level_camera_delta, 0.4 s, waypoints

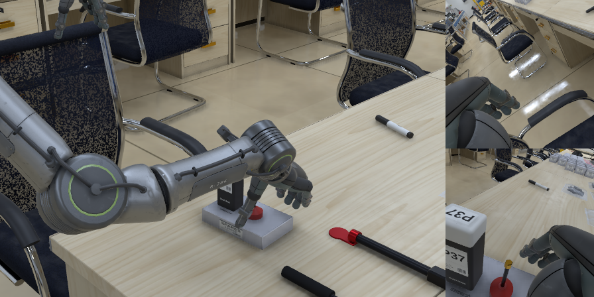R 80 684 1143, -26 94 23, 67 0 74, 114, tips 18 -12 147, 25 124 148, 5 125 150, -15 125 145, -33 122 123. L -363 479 1693, 0 100 0, -73 0 -69, 114, tips 18 13 147, 25 -124 148, 5 -124 149, -15 -125 145, -33 -123 122. Camera 745, 0 44 90, 100 0 0

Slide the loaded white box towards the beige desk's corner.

R500534499500499500500t500500500i500499500m500500500r500500500l500501500 L500500500500500500500
